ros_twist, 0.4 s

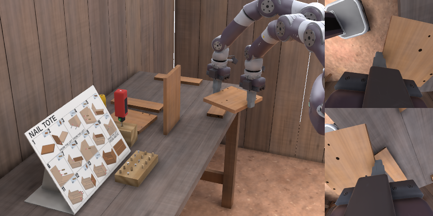R 555 -277 891, 4 -1 -100, 90 -43 4, 0. L 387 -199 890, -3 1 -100, 90 -43 -3, 0. Base. Camera 131 1524 1663, 32 -85 -42, -94 -35 0

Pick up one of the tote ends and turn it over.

right_twist: {linear: {x: -0.002, y: -0.002, z: -0.103}, angular: {x: 0.00, y: 0.00, z: 0.00}}
right_gripper: {position: 0.000}
left_twist: {linear: {x: 0.000, y: 0.001, z: -0.104}, angular: {x: 0.00, y: 0.00, z: 0.00}}
left_gripper: {position: 0.000}
cmd_vel: {linear: {x: 0.000, y: 0.000}, angular: {z: 0.000}}
